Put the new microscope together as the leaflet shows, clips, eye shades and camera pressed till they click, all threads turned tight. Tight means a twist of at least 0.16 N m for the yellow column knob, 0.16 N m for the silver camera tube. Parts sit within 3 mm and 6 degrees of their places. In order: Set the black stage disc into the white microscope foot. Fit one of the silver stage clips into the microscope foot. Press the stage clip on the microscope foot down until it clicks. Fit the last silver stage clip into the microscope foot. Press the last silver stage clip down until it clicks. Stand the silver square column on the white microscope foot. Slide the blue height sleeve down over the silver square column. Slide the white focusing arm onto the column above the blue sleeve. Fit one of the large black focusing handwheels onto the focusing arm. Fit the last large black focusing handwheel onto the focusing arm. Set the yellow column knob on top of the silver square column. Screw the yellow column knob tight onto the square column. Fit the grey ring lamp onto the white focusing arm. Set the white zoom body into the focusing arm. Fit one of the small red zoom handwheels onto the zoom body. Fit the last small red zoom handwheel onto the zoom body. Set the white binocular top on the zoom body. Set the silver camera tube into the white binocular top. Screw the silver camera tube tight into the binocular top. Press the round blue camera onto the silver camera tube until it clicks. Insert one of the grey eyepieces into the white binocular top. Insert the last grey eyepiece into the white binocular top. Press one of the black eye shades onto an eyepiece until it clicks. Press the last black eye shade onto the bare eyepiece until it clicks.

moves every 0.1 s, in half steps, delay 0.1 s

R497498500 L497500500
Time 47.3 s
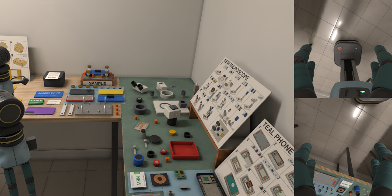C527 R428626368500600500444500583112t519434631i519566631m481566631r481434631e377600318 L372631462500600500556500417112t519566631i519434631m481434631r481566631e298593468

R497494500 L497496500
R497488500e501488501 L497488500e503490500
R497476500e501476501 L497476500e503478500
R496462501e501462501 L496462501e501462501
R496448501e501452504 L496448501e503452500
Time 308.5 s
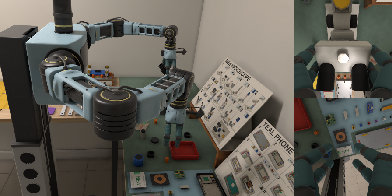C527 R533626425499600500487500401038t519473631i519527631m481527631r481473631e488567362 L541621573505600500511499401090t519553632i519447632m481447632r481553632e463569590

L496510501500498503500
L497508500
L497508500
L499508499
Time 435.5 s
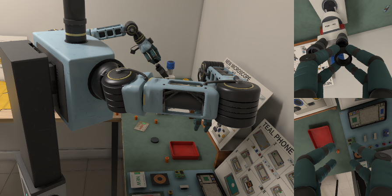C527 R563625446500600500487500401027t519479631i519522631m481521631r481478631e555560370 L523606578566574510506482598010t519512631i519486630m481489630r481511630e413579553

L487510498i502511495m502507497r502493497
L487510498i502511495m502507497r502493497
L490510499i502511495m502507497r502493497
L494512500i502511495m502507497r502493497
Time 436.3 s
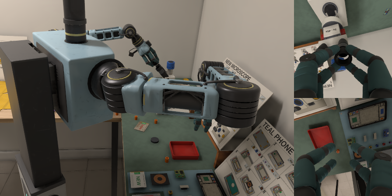C527 R563625446500600500487500401027t519479631i519522631m481521631r481478631e555560370 L521610578566574510506482598010t519512631i519486630m481489630r481511630e411580553

L507508499i502511495m502507497r502493497
L507508499i502511495m502507497r502493497
L506508500i502511496m502507497r502493497
L504508499i502511496m502507497r502493497
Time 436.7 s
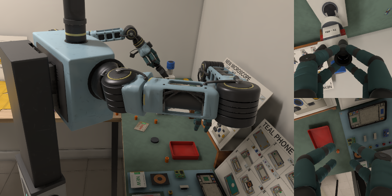C527 R563625446500600500487500401027t519479631i519522631m481521631r481478631e555560370 L522611578566574510506482598009t519512631i519487630m481489630r481511630e412580553

L504508499i502511496m502507497r502493497
Li502511495m502507497r502493497
Li502511495m502507497r502493497
Lt499492497i502513495m502508497r502491497
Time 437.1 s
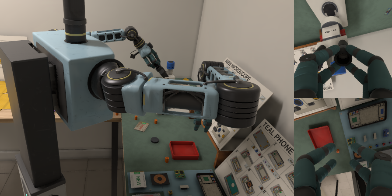C527 R563625446500600500487500401027t519479631i519522631m481521631r481478631e555560370 L523612578566574510506482598009t519512631i519487630m481489630r481511630e413581553

Lt499491496i502514494m502510496r502489496
Lt499490496i502516494m502511496r502488495
Li502516493m502511495r502488495
L504504499i502516493m502511495r502488495
L507508499i502515493m502511495r502488495
L507510499i502515493m502511495r502488495
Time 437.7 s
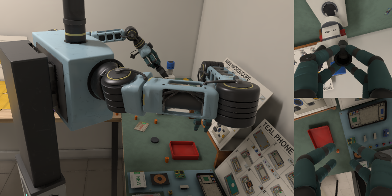C527 R562625446500600500487500401027t519479631i519522631m481521631r481478631e555560370 L523612578566574510506482598008t519512630i519487630m481489630r481511630e413581553

L507510499i502515493m502511496r502488495
L508512500i502515494m502511496r502488495
L510512499500500500500i502515494m502510496r502488495
L510512499i502515494m502511496r502488495
